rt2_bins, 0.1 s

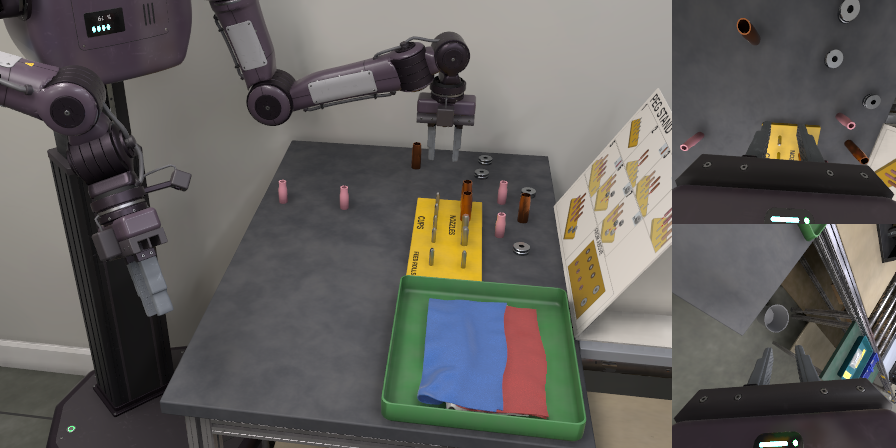R 574 -193 1003, 53 0 -85, 85 0 53, 31. L 373 533 928, 1 0 -100, 75 66 1, 37. Base. Camera 1357 -510 1604, -68 53 -51, 62 79 -1

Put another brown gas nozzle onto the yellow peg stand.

0 128 128 128 128 128 128 182 113 134 128 128 128 128 170 128 128 128
